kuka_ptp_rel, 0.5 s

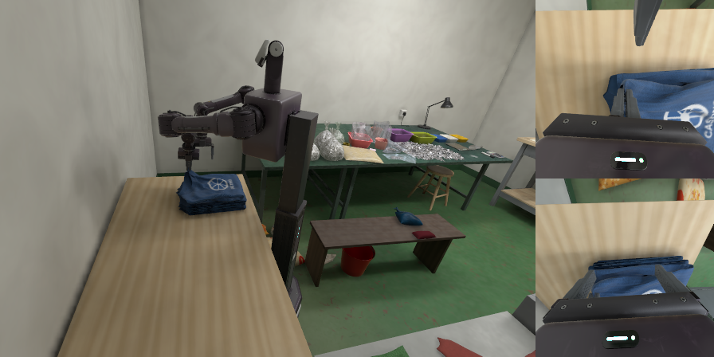R joints 88 29 -106 81 -71 11 10, 511 -125 173, -11 13 -99, -75 -67 0, 108. L joints 81 15 -100 80 -67 -11 98, 515 -4 151, 13 -11 -99, -83 -55 -5, 3. Torso joints 851. Base. Camera -385 1122 852, 31 -83 -46, -91 -39 9

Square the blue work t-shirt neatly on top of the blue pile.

R: PTP_REL {A1 0.01, A2 0.02, A3 0.01, A4 0.06, A5 0.00, A6 -0.02, A7 0.03}
L: PTP_REL {A1 -2.79, A2 -8.15, A3 -2.25, A4 -16.12, A5 -0.86, A6 5.37, A7 -6.22}
L: GRIP(5.4)
